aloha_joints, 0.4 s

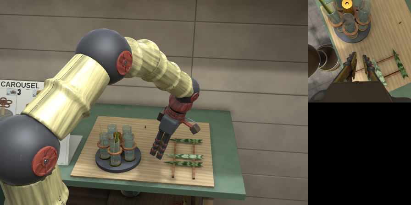R joints 51 -3 58 73 23 56 -111, 443 -367 942, 23 22 -95, 73 -68 2, 21. Torso joints 176. Camera -454 -66 1665, 83 -26 -49, -29 -96 1
[0.889, -0.053, 1.010, 1.266, 0.395, 0.980, -1.943, 0.16, 0.176]

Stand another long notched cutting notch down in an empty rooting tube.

[0.780, 0.023, 0.980, 1.218, 0.050, 0.925, -1.740, 0.16, 0.176]
